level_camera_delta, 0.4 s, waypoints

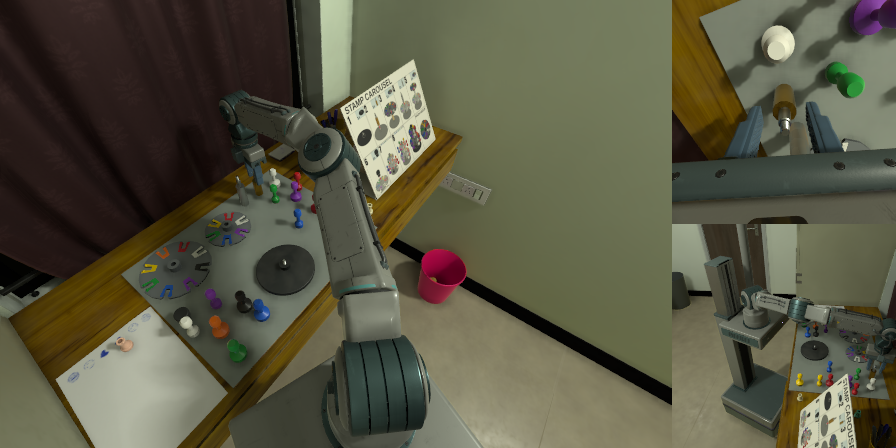R -247 620 738, 1 100 0, 63 -1 -77, 42. Base. Camera 696, 0 75 66, 100 0 0

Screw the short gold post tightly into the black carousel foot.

R499521501500500500500 B500500500
